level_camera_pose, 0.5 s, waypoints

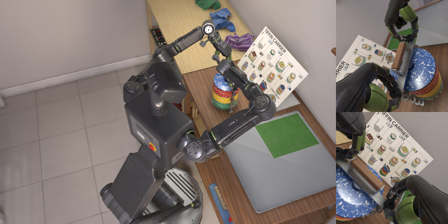R 306 1242 1104, -1 100 0, 88 1 48, 19, tips 15 30 124, 24 64 125, 6 66 125, -10 40 62, -21 39 56. L 255 1244 1274, 0 100 0, -86 0 50, 20, tips 15 -28 124, 24 -64 125, 6 -63 125, -10 -42 56, -22 -41 51. Base. Camera 2286, -3 80 60, 100 4 0
R577810526499600500588501548019t500500500i500500500m500500500r500500500l500500500 L564811568500600500414500550020t500500500i500500500m500500500r500500500l500500500 B500500500

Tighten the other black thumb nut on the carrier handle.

R577810526500600500588500452005t501511497i499496499m500493498r500501495l500502496 L564811569500600500413500550006t502489498i499504499m500505498
